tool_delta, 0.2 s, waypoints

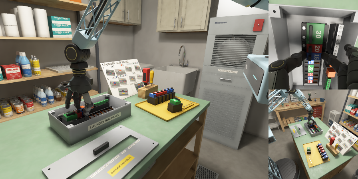R -254 332 691, -3 100 2, -74 -4 67, 39, tips 0 -31 175, 30 96 176, 0 31 178, -30 95 177. Camera 424, 0 31 95, 100 -1 0

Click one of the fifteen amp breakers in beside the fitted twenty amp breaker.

R500500497500500500501t500497500i500500500m500501499r500501500
